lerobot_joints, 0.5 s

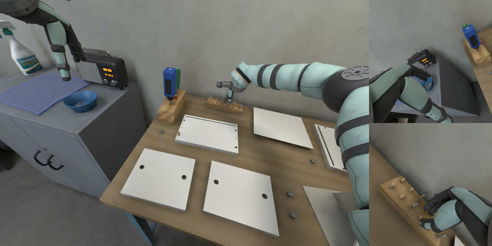R joints 107 62 -115 65 -110 55 -130, 695 -391 52, 0 0 -100, 87 -50 0, 17, tips 13 25 105, 20 54 106, 5 54 105. L joints 117 61 -61 99 124 -119 104, 522 123 317, 0 0 -100, -100 0 0, 81, tips 13 10 103, 18 -89 104, 3 -90 105. Torso joints 196. Base. Head -14 32. Camera 178 -22 441, 71 -20 -68, -24 -97 4
{"right_j1.pos": 107.5, "right_j2.pos": 62.1, "right_j3.pos": -114.5, "right_j4.pos": 64.9, "right_j5.pos": -109.9, "right_j6.pos": 55.2, "right_j7.pos": -130.4, "right_grip.pos": 20, "right_thumb_x.pos": 12.7, "right_thumb_y.pos": 24.8, "right_thumb_z.pos": 104.6, "right_index_x.pos": 20.3, "right_index_y.pos": 54.0, "right_index_z.pos": 105.8, "right_middle_x.pos": 5.4, "right_middle_y.pos": 53.9, "right_middle_z.pos": 105.0, "left_j1.pos": 117.5, "left_j2.pos": 61.2, "left_j3.pos": -61.4, "left_j4.pos": 99.2, "left_j5.pos": 124.2, "left_j6.pos": -118.7, "left_j7.pos": 103.9, "left_grip.pos": 100, "left_thumb_x.pos": 12.7, "left_thumb_y.pos": 10.3, "left_thumb_z.pos": 103.3, "left_index_x.pos": 17.8, "left_index_y.pos": -89.0, "left_index_z.pos": 104.3, "left_middle_x.pos": 3.4, "left_middle_y.pos": -89.5, "left_middle_z.pos": 105.2, "t1.pos": 195.8, "forward.pos": 0.0, "left.pos": 0.0, "turn_left.pos": 0.0, "pan.pos": -14.0, "tilt.pos": 32.3}

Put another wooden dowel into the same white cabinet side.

{"right_j1.pos": 105.6, "right_j2.pos": 61.3, "right_j3.pos": -114.4, "right_j4.pos": 64.4, "right_j5.pos": -110.6, "right_j6.pos": 53.6, "right_j7.pos": -128.6, "right_grip.pos": 21, "right_thumb_x.pos": 12.6, "right_thumb_y.pos": 25.0, "right_thumb_z.pos": 104.0, "right_index_x.pos": 20.3, "right_index_y.pos": 53.9, "right_index_z.pos": 105.8, "right_middle_x.pos": 5.4, "right_middle_y.pos": 54.7, "right_middle_z.pos": 105.0, "left_j1.pos": 117.5, "left_j2.pos": 61.3, "left_j3.pos": -61.4, "left_j4.pos": 99.2, "left_j5.pos": 124.2, "left_j6.pos": -118.7, "left_j7.pos": 104.0, "left_grip.pos": 100, "left_thumb_x.pos": 12.7, "left_thumb_y.pos": 10.3, "left_thumb_z.pos": 103.3, "left_index_x.pos": 17.8, "left_index_y.pos": -89.0, "left_index_z.pos": 104.3, "left_middle_x.pos": 3.4, "left_middle_y.pos": -89.5, "left_middle_z.pos": 105.3, "t1.pos": 195.8, "forward.pos": 0.1, "left.pos": 0.0, "turn_left.pos": 0.0, "pan.pos": -14.0, "tilt.pos": 32.3}
